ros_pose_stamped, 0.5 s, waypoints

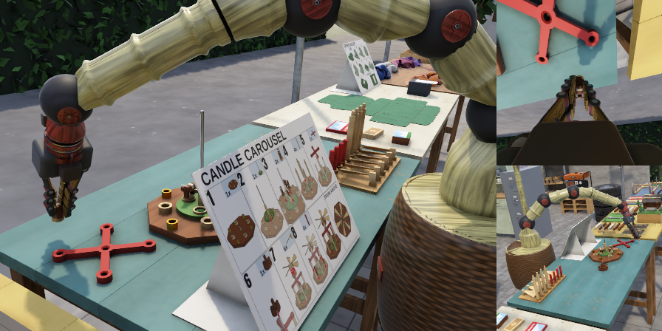R 880 137 80, 36 -29 -89, 63 78 0, 13. Base. Camera 391 837 500, 13 -92 -38, -99 -16 5
pose: {position: {x: 0.8798, y: 0.1375, z: 0.0804}, orientation: {x: 0.325, y: 0.915, z: -0.081, w: 0.225}}
gripper: {position: 0.0128}
base: {forward: 0.0000, left: 0.0000, turn_left: 0.000}

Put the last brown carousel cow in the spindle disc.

pose: {position: {x: 0.8093, y: 0.1023, z: 0.0985}, orientation: {x: 0.586, y: 0.773, z: -0.149, w: 0.191}}
gripper: {position: 0.0000}
base: {forward: -0.0001, left: 0.0002, turn_left: 0.000}
